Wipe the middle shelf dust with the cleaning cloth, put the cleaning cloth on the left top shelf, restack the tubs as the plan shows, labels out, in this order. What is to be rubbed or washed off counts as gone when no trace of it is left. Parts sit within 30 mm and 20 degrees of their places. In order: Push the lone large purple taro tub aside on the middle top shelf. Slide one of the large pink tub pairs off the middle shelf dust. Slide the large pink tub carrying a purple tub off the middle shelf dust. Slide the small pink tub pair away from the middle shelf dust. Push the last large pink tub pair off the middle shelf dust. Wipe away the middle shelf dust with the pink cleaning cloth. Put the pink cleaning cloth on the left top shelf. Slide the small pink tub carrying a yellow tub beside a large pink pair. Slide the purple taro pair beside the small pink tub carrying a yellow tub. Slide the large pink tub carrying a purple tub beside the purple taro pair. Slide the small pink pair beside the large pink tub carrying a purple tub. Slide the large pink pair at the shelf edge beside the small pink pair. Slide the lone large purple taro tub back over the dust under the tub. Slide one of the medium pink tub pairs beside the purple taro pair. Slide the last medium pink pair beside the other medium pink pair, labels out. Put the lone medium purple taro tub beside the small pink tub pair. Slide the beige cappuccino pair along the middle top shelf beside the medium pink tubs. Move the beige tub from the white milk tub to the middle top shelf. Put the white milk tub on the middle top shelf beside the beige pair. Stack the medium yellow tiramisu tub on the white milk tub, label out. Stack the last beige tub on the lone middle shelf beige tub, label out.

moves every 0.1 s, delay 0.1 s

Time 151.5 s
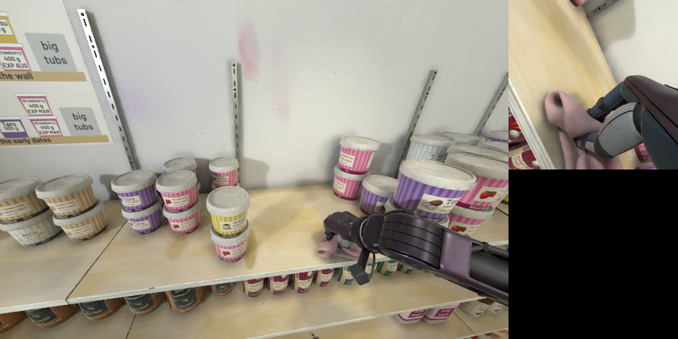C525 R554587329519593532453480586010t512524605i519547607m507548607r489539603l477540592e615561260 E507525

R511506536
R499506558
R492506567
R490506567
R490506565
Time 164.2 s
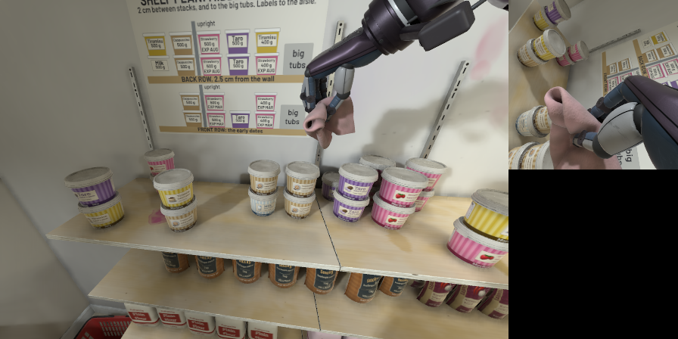C525 R531509329506591541412485546010t516524605i519547607m507546607r490536602l477540592e588510265 E507525

hold
hold
hold
E496501
E477504
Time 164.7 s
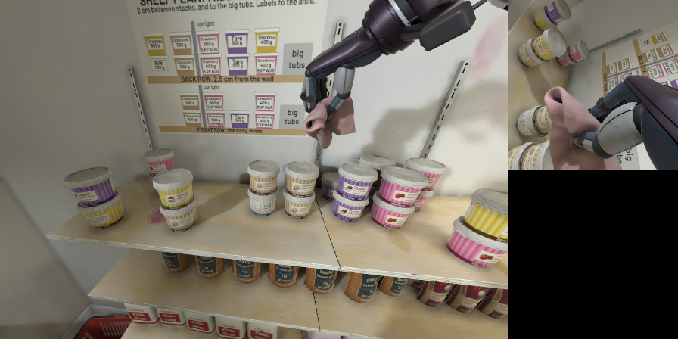C525 R531509329506591541412485546010t516524605i519547607m507546607r490536602l477540592e588510265 E507525

E451508
E430511
E430511
E451508
hold
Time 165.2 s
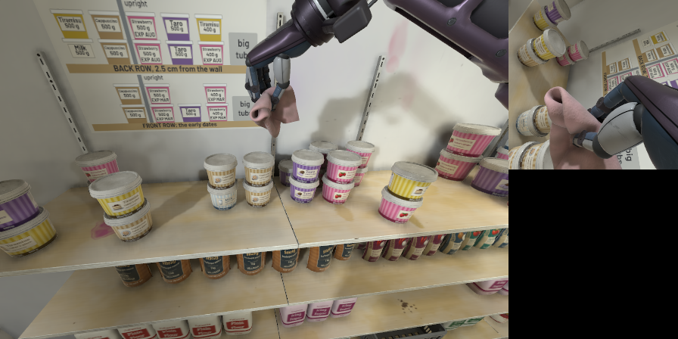C527 R503508333495591541404485522010t516524605i519547607m507546607r490536602l477540592e576509286 E492527

hold
hold
hold
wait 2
R491506498500501500500
R481513497499502501500
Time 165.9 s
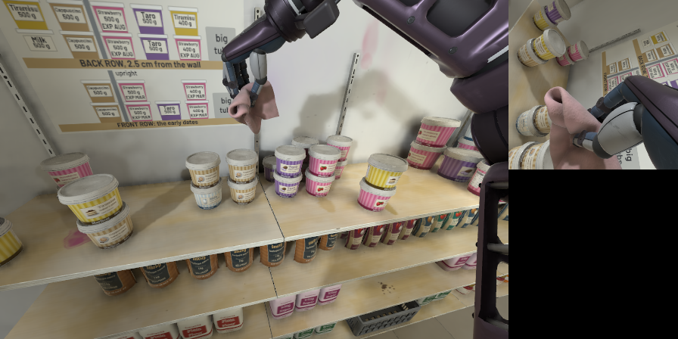C528 R497508333493591541403485516010t516524605i519547607m507546607r490536602l477540592e572509290 E489528

R468523497498504501500
R460529497498505502500
R454534497497506502500e480496506
R452536496497506503500
R452536496497506503500
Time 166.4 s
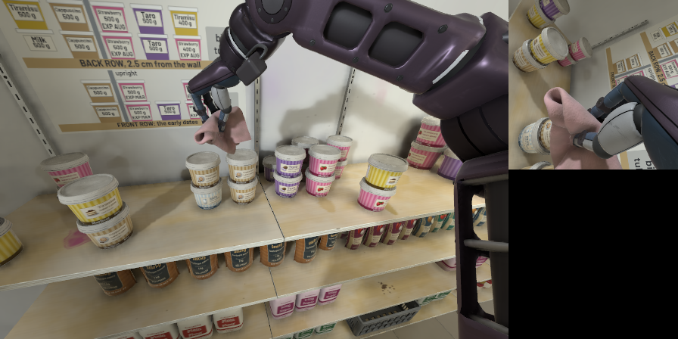C528 R481521332494592538405484525010t516523605i519547607m507546607r490537602l477540592e566508292 E489528

R453536497497506503500
R453536500497506502500
R454536503497506502500e461498507
R455535508497506502500
R457535512498507503500
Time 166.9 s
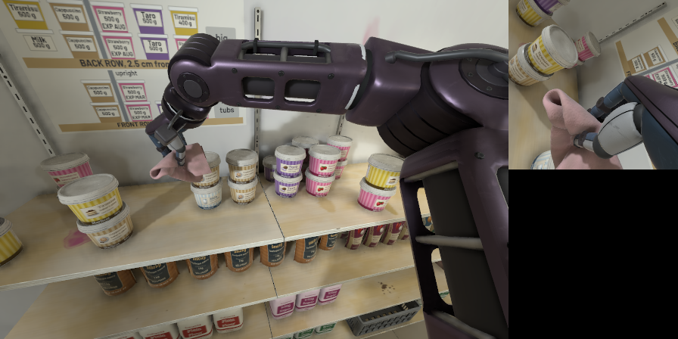C528 R459539331495594533408482536010t515523605i519546607m507547607r490537602l477540592e550507296 E489528

R460535517498507503500
R463536523498506503500
R468535528497506502500
R472536530498506502500e464525512
R477540530498506502500e469527511
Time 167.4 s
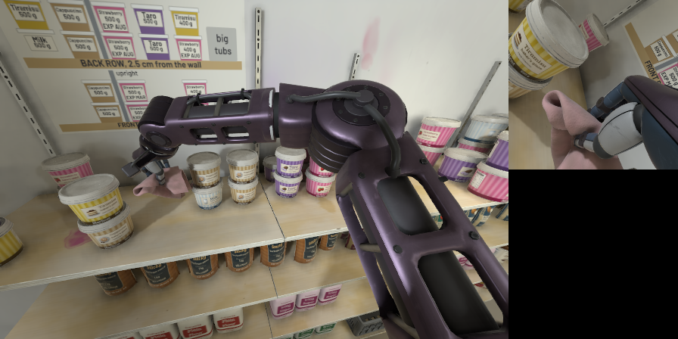C528 R441556342495596529413482546010t514523605i519546607m507547607r490537602l477540592e531514301 E489528

R482543528499505502500e474529511
R487545522499504502500e482533514
R492544516499503501500t503537483i496475488e490535515
R497537509t501526490i498486494m497495496r499507501l497507502e496529513
R499528503t499502499i499511501m496513500r497526503l497522503
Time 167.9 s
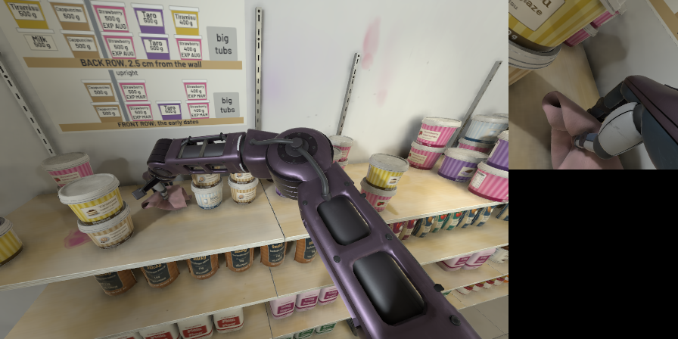C528 R434577352495596526417482552010t514523605i519546607m507547607r490537602l477540592e520529307 E489528

R500515499t499483500i499527500m499526499r498533502l501528501
Rt499478500i498525499m498522499r500530499l502525498
Rt499478499i497517497m499515498r502516498
Rt500490499i499508498m499507499r502508498l501511497
Rt500498499
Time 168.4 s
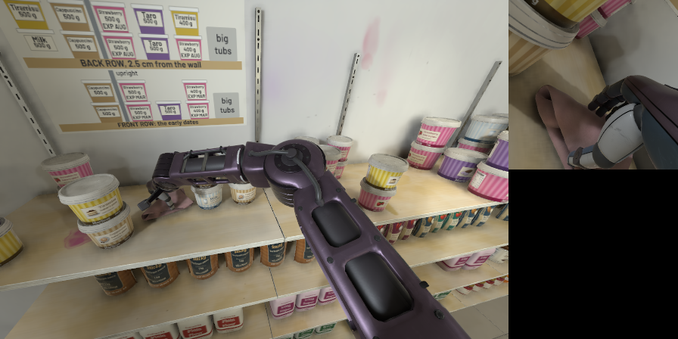C528 R434583353495596526417481552055t512504605i518572606m504572606r489573603l477569593e519534309 E489528

Rt500501500m500502500l500506498
Rl500504499
R501499498
hold
R501499499
hold
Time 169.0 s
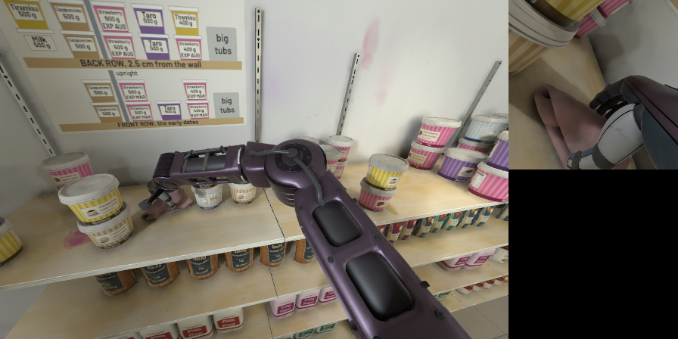C528 R434583353495596526417481552058t512504604i518575605m504575605r490575602l477576591e520533309 E489528

hold
hold
R500499498501500500500t500498500i500502500m500502500r500502500l500502499
R500499498501500501500
hold
R500499498
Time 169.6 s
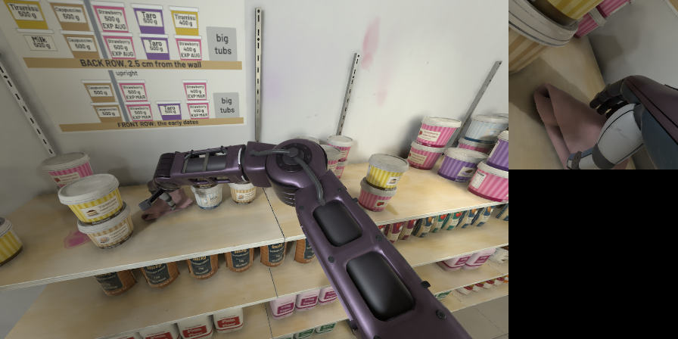C528 R434582353495596527417481552060t512503604i518576605m504576605r490576602l477576591e520533309 E489528

hold
R499497498
R499490498
R499480498
R500466499
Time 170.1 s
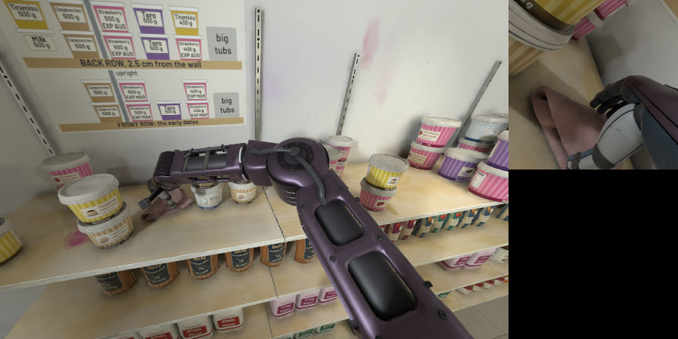C528 R434580353494596527417480552061t512502604i518577605m504576605r490577602l478576591e520533309 E489528

R500455498
R500447498
R499444498
R499443498e491491492
R499444498e487493492
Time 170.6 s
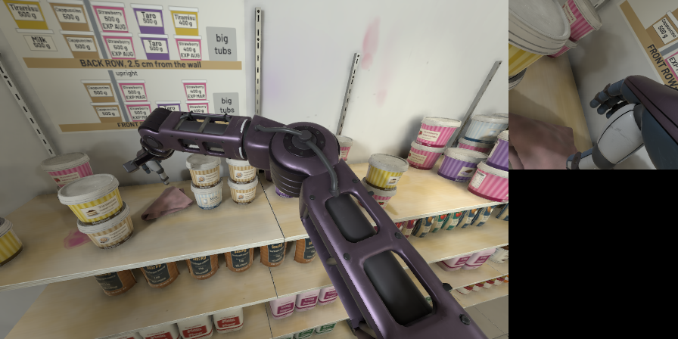C528 R434557353494596527417480552061t512502604i518577605m504576605r490577602l478576591e519526306 E489528

R500447499
R500452499
R499463498
R499474497
R499486498
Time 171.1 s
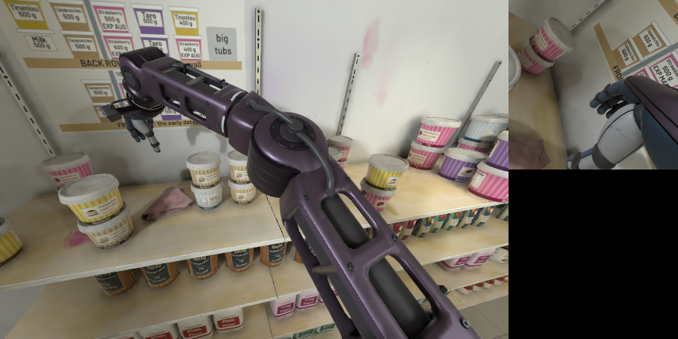C528 R434535353494596527417480552061t512502604i518577605m504576605r490577602l478576591e512522301 E489528

hold
hold
hold
Rt500499500i500502500
R500499498t500491499i500511497m500506499r500503500
Rt499479495i500522491m500514496r500512497l499508497
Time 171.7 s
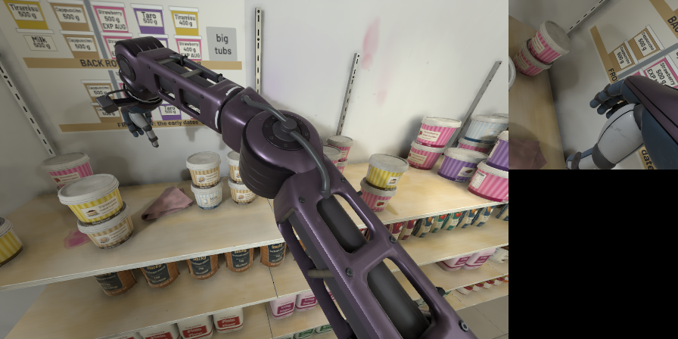C528 R434533353494596527417480552062t512502604i518577605m504576605r490577602l478576591e510521299 E489528

Rt500472489i500525489m500524492r500519495l498516492
Rt500476487i500523488m500524490r500528488l497525483
Rt500485489i500514491m500521489r500521490l497522482
Rt501494494
Rt501497496r500507495
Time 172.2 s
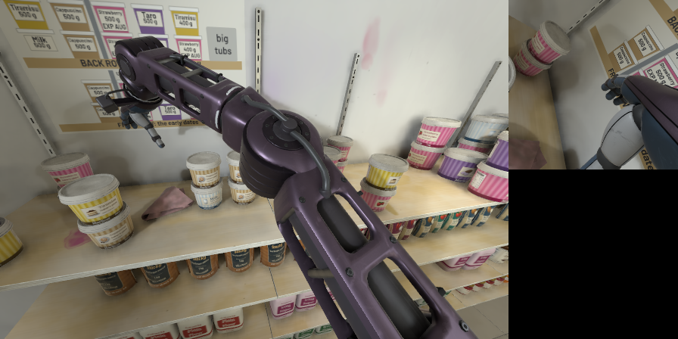C528 R435533353494596527417480552080t512471592i518608592m503604595r490605593l475598578e510521299 E489528

Rt501499498l499504495
R504500499500501501500
R512500500500503504500
R525501502500507508500l500502497
R539502504499510512500e561493515
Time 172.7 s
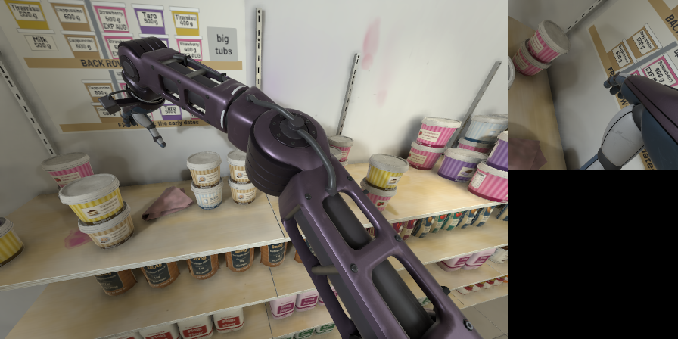C528 R436533353493596527418479554080t513469589i518610590m503610591r489611588l474604572e514521301 E489528

R548503504498512515500t500506506i500488509m500488509r500488509l502495505e568493511
R551503503498513516500t500510509i500492507m500493506r500492506l501497503e568496506
R550504501498514516500t500508507i500497502m500498501r500494504l501498503
R548504502498514516500t499500500i500497503m500496503r500496503l500497503
R547505502498513516500t500503502i500496503r500496503
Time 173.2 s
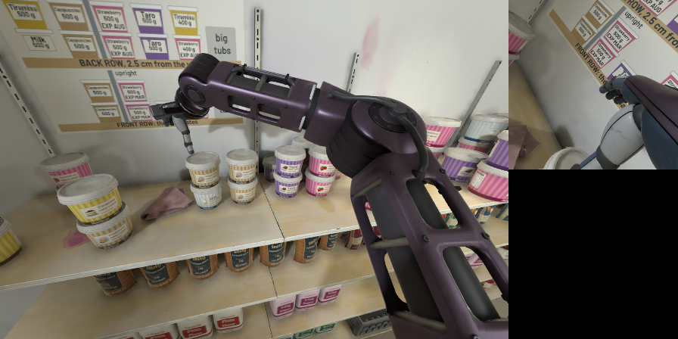C528 R457534356476593529438462569080t513477596i518602596m503603597r490603594l476599577e544518305 E489528

R548505503498513516500t500505504i500495503m500497502
R548504503498514516500t501517507i500487505m500493502
R548504503498514516500t500501500i500499500m500499500e546514490
R548504503498514516500t500506502i500497502m500497502e544515488
R547504503498513516500t500515503i500495502m500496502e542518487
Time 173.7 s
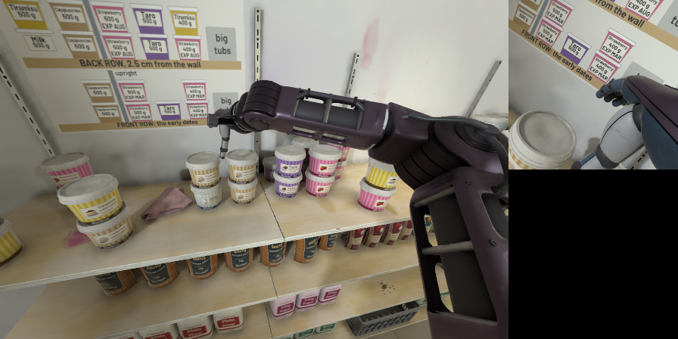C528 R480536359458584534468451581080t513487601i518593601m503597600r490599597l476596580e569524303 E489528

R546505503498513515500t500502501i500499501m500499501e539520487
R544505503498513514500t500492497i500504498m500502500e535520486
R537504502499511512500i500507497m500504499e528517487
R528502501499508510500
R517501500499505506500
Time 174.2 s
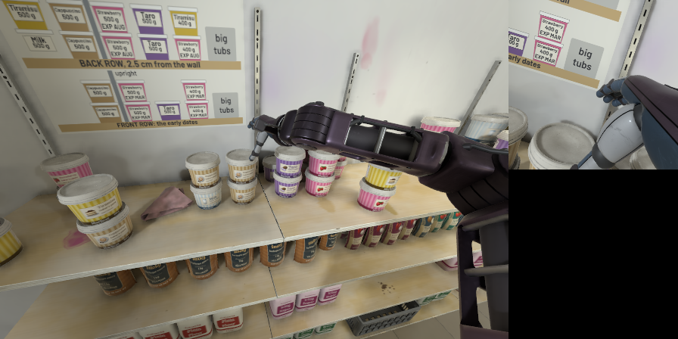C528 R502538361446573542498450586080t513483600i518596600m503598601r490599597l476596580e587533297 E489528

hold
R500500500500501500500
hold
hold
hold
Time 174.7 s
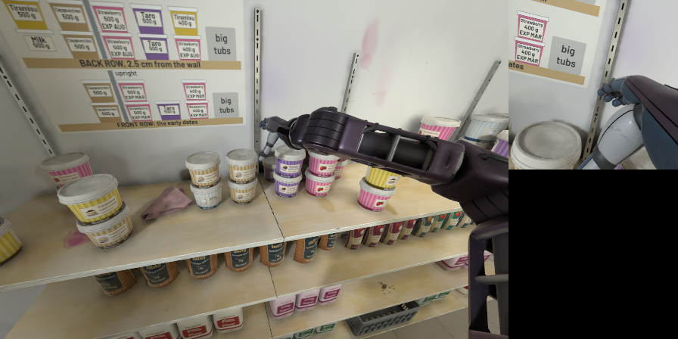C528 R507538362444570544505450587080t513480599i518598599m503599600r490599597l476596580e590535296 E489528

hold
B497498495
B490491482
B479483464
B469476447
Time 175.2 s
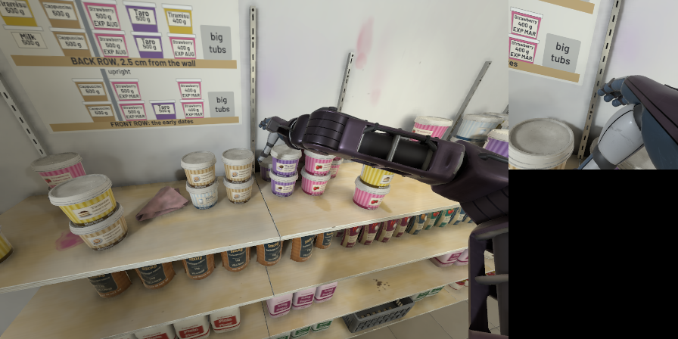C528 R507539362445571543505451587080t513480599i518598599m503599600r490599597l476596580e591535296 E489528

R508497492 B464472438
B463471436
B467474444
B475480457
B486489476
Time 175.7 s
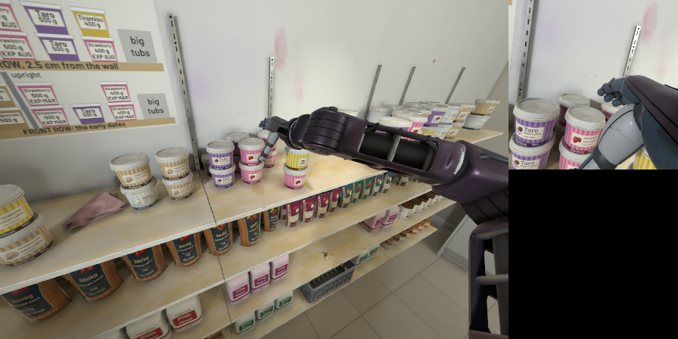C528 R506538362444570544505450587080t513480599i518598599m503599600r490599597l476596580e585536299 E489528

hold
hold
hold
hold
hold
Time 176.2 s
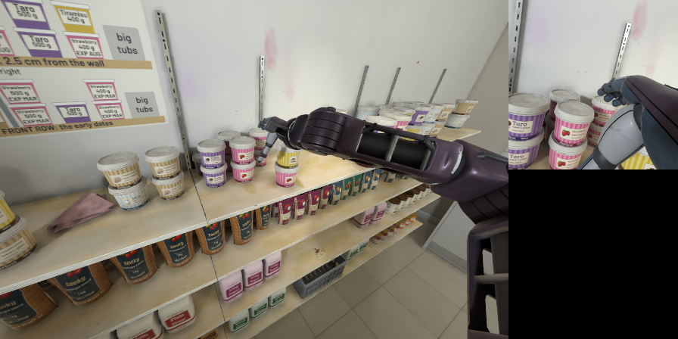C528 R506539362444571544505451587080t513480599i518598599m503599600r490599597l476596580e591535295 E489528

hold
hold
hold
hold
hold
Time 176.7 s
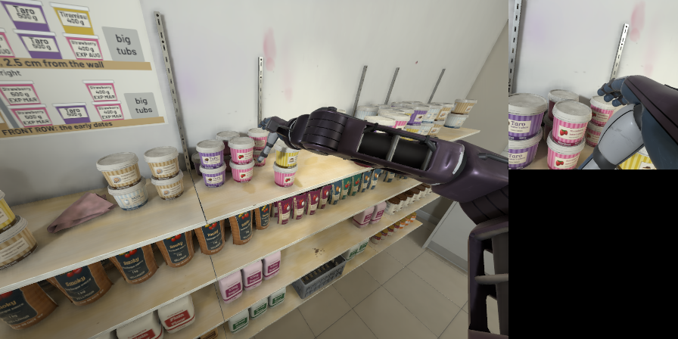C528 R507538362444571544505450587080t513480599i518598599m503599600r490599597l476596580e590535296 E489528

R500500498
R504504498500502503500
R508509498500505506500
R514516499500509510500
R519522499500512513500
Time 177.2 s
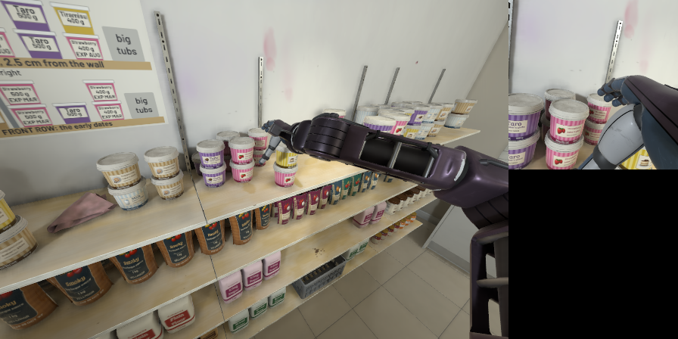C528 R509541362443568546511451586080t513480599i518598599m503599600r490599597l476596580e592537295 E489528

R522526499499514515500
R523526499499514516500
R523527499499514516500
R522527500499514516500
R522527501499514516500
